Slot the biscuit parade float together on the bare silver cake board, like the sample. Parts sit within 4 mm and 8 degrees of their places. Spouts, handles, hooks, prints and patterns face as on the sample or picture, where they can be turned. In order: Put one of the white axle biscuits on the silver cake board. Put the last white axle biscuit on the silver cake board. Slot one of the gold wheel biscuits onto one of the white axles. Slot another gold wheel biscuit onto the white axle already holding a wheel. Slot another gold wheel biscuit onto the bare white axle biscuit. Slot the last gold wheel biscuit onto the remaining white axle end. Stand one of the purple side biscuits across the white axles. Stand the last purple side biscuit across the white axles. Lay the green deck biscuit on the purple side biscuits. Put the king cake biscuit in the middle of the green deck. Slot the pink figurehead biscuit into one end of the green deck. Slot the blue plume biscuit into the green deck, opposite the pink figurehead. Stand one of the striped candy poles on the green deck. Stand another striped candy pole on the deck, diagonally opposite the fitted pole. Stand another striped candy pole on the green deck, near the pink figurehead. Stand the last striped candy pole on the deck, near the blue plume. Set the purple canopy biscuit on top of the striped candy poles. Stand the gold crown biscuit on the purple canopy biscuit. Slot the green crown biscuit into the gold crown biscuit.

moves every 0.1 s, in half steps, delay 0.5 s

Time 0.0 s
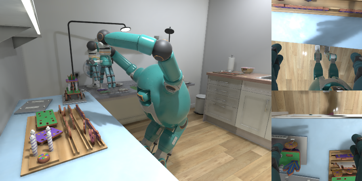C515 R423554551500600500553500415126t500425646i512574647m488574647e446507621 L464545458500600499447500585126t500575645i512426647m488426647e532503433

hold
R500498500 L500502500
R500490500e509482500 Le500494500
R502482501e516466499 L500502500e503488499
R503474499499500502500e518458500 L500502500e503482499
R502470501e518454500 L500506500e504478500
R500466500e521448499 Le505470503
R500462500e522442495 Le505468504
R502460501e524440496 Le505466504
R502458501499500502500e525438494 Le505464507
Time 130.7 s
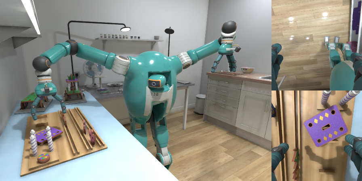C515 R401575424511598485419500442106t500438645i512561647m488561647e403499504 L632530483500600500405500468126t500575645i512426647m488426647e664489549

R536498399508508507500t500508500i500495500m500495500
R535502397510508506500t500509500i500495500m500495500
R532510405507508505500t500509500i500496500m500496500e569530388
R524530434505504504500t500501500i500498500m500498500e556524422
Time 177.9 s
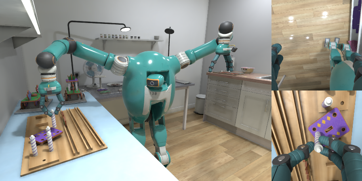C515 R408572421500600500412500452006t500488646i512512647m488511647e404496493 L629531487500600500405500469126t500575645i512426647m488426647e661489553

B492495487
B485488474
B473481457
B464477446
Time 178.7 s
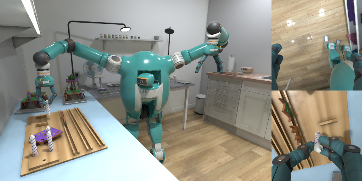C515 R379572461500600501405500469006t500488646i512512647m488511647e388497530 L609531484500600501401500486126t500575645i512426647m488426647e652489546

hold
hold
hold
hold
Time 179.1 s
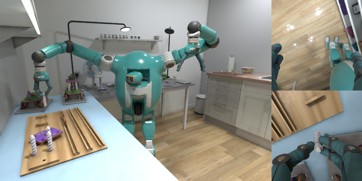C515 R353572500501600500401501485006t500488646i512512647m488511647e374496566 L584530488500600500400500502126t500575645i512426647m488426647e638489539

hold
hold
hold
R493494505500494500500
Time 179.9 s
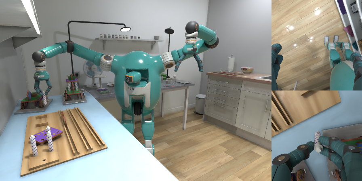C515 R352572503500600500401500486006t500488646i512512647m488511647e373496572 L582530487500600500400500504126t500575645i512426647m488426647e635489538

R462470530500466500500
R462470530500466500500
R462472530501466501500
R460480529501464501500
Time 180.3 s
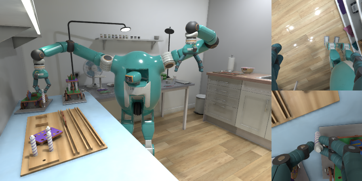C515 R348568506500600500404500473006t500488646i512512647m488511647e373496574 L582530487500600500400500504126t500575645i512426647m488426647e635489538

R462486530500464500500
R462488530500464500500
R462488530500464500500
R462488530500464500500
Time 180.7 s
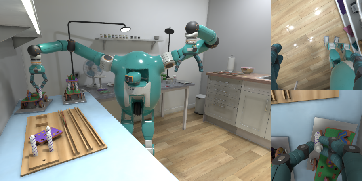C515 R339562513500600500414500449006t500488646i512512647m488511647e374494577 L582530487500600500400500504126t500575645i512426647m488426647e635489538

R462490530501466501500
R462490530501466501500
R462492530500464500500
R462496530500464500500
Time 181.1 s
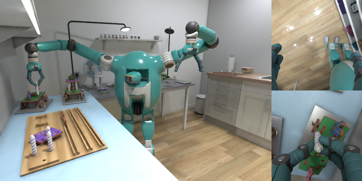C515 R331558519500600500431500428006t500488646i512512647m488511647e375494579 L582530487500600500400500504126t500575645i512426647m488426647e635489538

R462498530500464500500
R462500530500464500500
R463502529500466500500
R464510527501466501500
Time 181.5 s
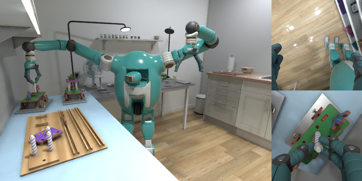C515 R322556526500600500452500412006t500488646i512512647m488511647e375495579 L582530487500600500400500504126t500575645i512426647m488426647e635489538

R466520526501468501500
R475526518500478500500
R484524512500486500500
R492514506
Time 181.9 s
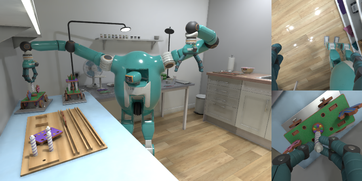C515 R314556533500600500477500403006t500488646i512512647m488511647e374496578 L582530487500600500400500504126t500575645i512426647m488426647e635489538

hold
hold
R500504503499496499500
R499508504499494499500
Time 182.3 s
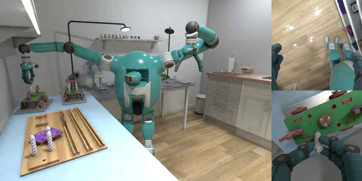C515 R307560538500600500497500400006t500488646i512512647m488511647e372498574 L582530487500600500400500504126t500575645i512426647m488426647e635489538

R497512503
R499514501499498499500
R500514500
R500512500
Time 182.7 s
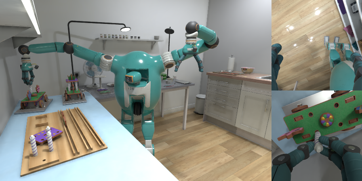C515 R307561538500600500500500400006t500488646i512512647m488511647e372499574 L582530487500600500400500504126t500575645i512426647m488426647e635489538

R500512500
R500512500
R500508500
hold
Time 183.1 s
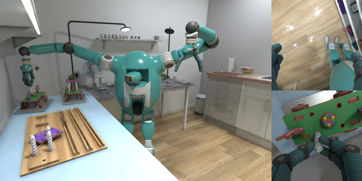C515 R306564539501600499502499400006t500488646i512512647m488511647e372499574 L582530487500600500400500504126t500575645i512426647m488426647e635489538

hold
Rt500504499m500498500
Rt500501500i500499500m500499500
Rt500499500i500501500m500501500
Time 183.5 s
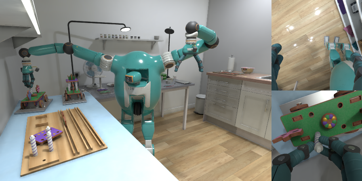C515 R306567539501600498502498400006t500489646i512512647m488511646e372500573 L582530487500600500400500504126t500575645i512426647m488426647e635489538

Rt500498500i500502500m500502500
Rt500496500i500504500m500504500
Rt500496500i500505500m500505500
Rt500492500i500508500m500509500
Ri500506500m500506500
hold
Ri500501500m500501500
R500496500
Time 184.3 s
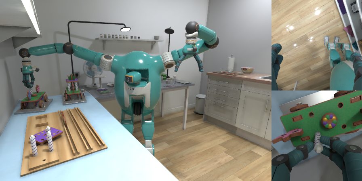C515 R306567539501600499502498400011t500486646i512514647m488514647e372500573 L582530487500600500400500504126t500575645i512426647m488426647e635489538

R500480500
R503462500
R514450497
R529452492
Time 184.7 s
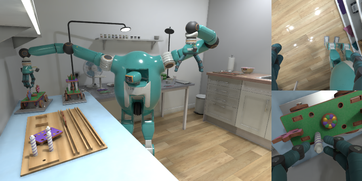C515 R306567539501600499502498400025t500479646i512521647m488521647e372500573 L582530487500600500400500504126t500575645i512426647m488426647e635489538

R557484482e516484547
R582522475
R589540473
R581542476500500500500
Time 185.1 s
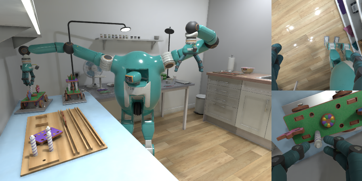C515 R307561539501600498502498400025t500478646i512521647m488521647e372499574 L582530487500600500400500504126t500575645i512426647m488426647e635489538

R564534480
R543524488
R522512493
hold
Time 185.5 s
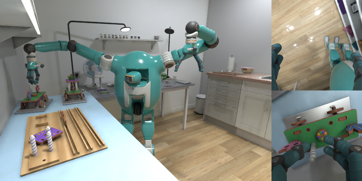C515 R321560534501600499502499400025t500478646i512521647m488521647e375495583 L582530487500600500400500504126t500575645i512426647m488426647e635489538

R500500500
hold
B501501501
B506505506
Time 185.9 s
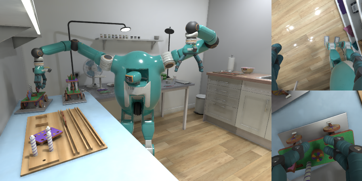C515 R333567531500600499502499400025t500478646i512521647m488521647e378493589 L582530487500600500400500504126t500575645i512426647m488426647e635489538

B516513515
B526522524
B532527530
B533528531
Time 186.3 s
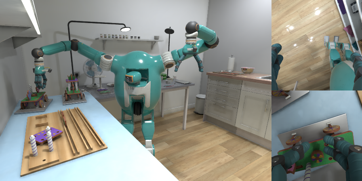C515 R334567531501600499502499400025t500478646i512521647m488521647e378493589 L582530487500600500400500504126t500575645i512426647m488426647e635489538

B529524528
B521517520
B510508510
B507504507
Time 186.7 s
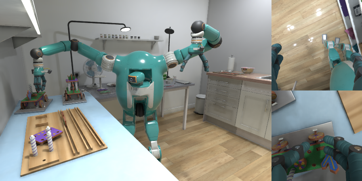C515 R342567514501600499508498400025t500478646i512521647m488521647e382493577 L593530484500600500400500498126t500575645i512426647m488426647e641489537

B515507513
B524511520
B524511520
B514507511
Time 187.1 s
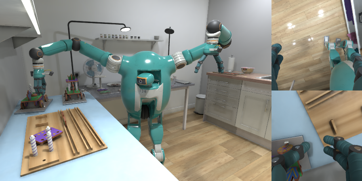C515 R357567489501600499515499401025t500478646i512521647m488521647e393493554 L609531478500600500400500491126t500575645i512426647m488426647e654489536

hold
hold
hold
hold
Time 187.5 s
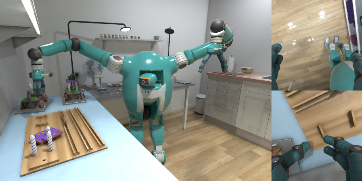C515 R363567476501600499519499402025t500478646i512521647m488521647e396493543 L616530476500600500401500486126t500575645i512426647m488426647e658489535

hold
hold
hold
hold
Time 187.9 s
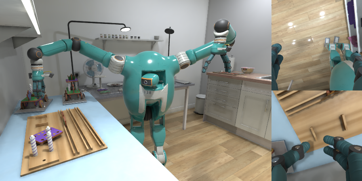C515 R365567473501600499520498402025t500478646i512521647m488521647e399493537 L617530476500600499401500485126t500575645i512426647m488426647e661489534

hold
R509500486500506500500
R518502474500514500500
R529504458500522500500
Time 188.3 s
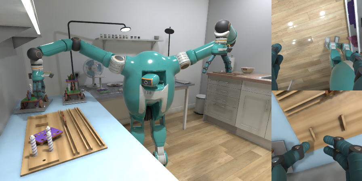C515 R365567472501600499520499402025t500478646i512521647m488521647e399493537 L618530474500600500401500485126t500575645i512426647m488426647e660489534

R535504443500528500500
R540504434500534500500
R545504433500534500500
R545504433500534500500
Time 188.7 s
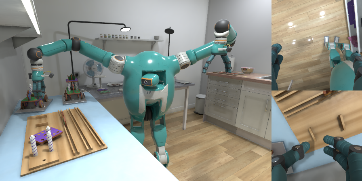C515 R367567470501600499517499401025t500478646i512521647m488521647e398493536 L618530474500600500401500485126t500575645i512426647m488426647e660489534

R544504432500536500500
R544504432500536500500
R544504432500536500500
R545504433500536500500
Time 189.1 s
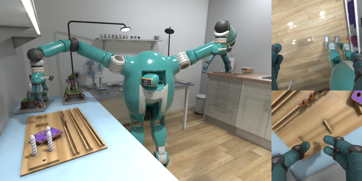C515 R375568457501600499495499400025t500478646i512521647m488521647e397494529 L618530474500600500401500485126t500575645i512426647m488426647e660489534

R545504433500534500500
R545504433500534500500
R544504432500536500500
R544506432500536500500
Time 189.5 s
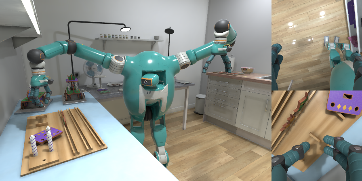C515 R384569442501600499469500405025t500478646i512521647m488521647e396498517 L618530474500600500401500485126t500575645i512426647m488426647e660489534

R544504432498534501500
R543504435498534501500
R543504435500534500500e529516435
R542506436500534500500
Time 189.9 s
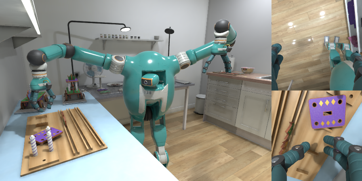C515 R394569428501600500444500417025t500478646i512521647m488521647e396504504 L618530474500600500401500485126t500575645i512426647m488426647e660489534

R538506444500530500500
R529510458500522500500
R518510471498514501500
R508506487498508501500
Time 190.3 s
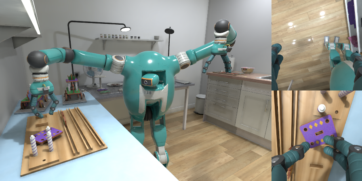C515 R404570413501600500424500434025t500478646i512521647m488521647e400510489 L618530474500600500401500485126t500575645i512426647m488426647e660489534

hold
R500500500
hold
R500502500
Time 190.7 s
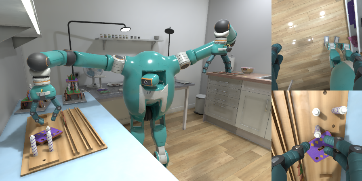C515 R411572402501600500413501451025t500478646i512521647m488521647e407513477 L618530474500600500401500485126t500575645i512426647m488426647e660489534

R502512499502498499500
R502524499
R502532499
R500534500
R500532500
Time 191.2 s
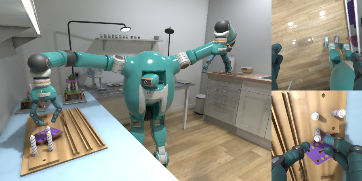C515 R412573401500600500412500453025t500478646i512521647m488521647e408514475 L618530474500600500401500485126t500575645i512426647m488426647e660489534

R500526500
R500514500
hold
hold
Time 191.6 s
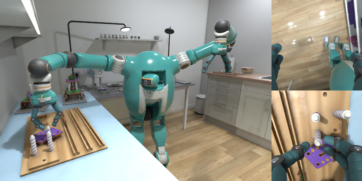C515 R412578400501600501412501452025t500478646i512521647m488521647e408516474 L618530474500600500401500485126t500575645i512426647m488426647e660489534

R500500500t500505500i500495500m500495500
Rt500506500i500494500
Rt500506500i500494500m500494500
Rt500506500i500494500m500494500
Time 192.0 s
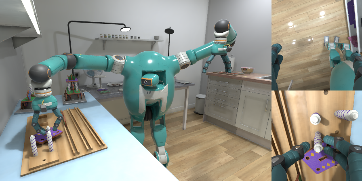C515 R412583400501600500412501452025t500478646i512521647m488521647e408518474 L618530474500600500401500485126t500575645i512426647m488426647e660489534

Rt500506500i500494500m500494500
Rt500506500i500494500m500494500
Rt500501499i500493499m500494499
Rt500503498i500497498m500498499
Rt500506497i500496498m500497498
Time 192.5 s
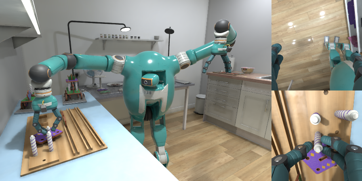C515 R412583400501600500412501452014t500484646i512515647m488516647e408518474 L618530474500600500401500485126t500575645i512426647m488426647e660489534

Rt500508497i500498498
Ri500497499
Rt500506498
hold
